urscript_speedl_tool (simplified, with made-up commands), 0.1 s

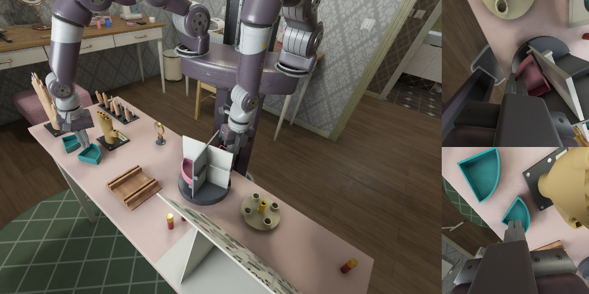R -443 548 598, 0 100 0, 86 0 52, 3. L 80 505 535, -6 100 -2, -93 -6 -37, 3. Base. Camera 618, 6 66 75, 100 -9 0

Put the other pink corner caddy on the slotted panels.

right: speedl(in_tool([0.000, 0.000, 0.000, 0.00, 0.00, 0.00]), a=5)
right: rq_move(238)
left: speedl(in_tool([0.000, 0.000, 0.000, 0.00, 0.00, 0.00]), a=5)
left: rq_move(255)
set_base([0.000, 0.000, 0.00])
